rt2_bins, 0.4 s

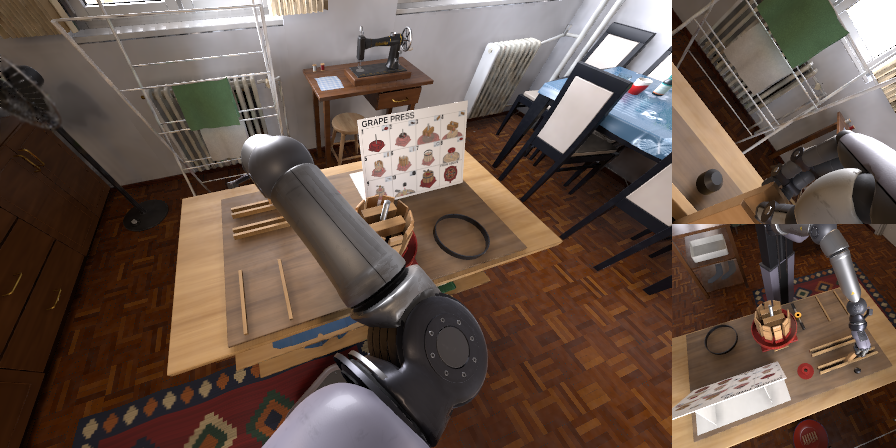R 685 -314 141, 9 -14 -99, 88 -46 14, 4, tips 13 32 104, 20 49 105, 5 48 105, -8 30 54. Base. Head -46 53. Camera 103 -55 684, 42 -43 -80, -72 -70 0

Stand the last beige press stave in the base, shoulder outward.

0 129 128 157 128 128 128 255 128 128 128 128 128 128 128 128 128 128 128 128 128 128 128 128 128
